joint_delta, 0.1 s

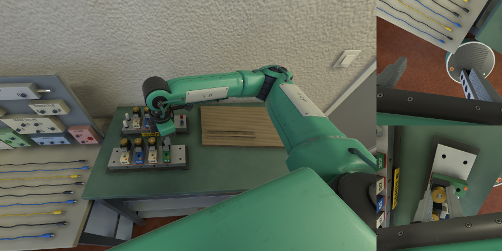R joints 83 29 -84 118 -94 95 -10, 459 -56 114, 0 0 -100, -99 -15 0, 23. L joints 7 99 16 123 111 -104 37, 382 449 289, 0 0 -100, 0 -100 0, 110. Torso joints 622. Base. Head -20 49. Camera 128 -24 561, 62 -23 -75, -34 -94 0

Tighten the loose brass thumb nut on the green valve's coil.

R496498505497499509795477 L500500500501499500500500 B500500500
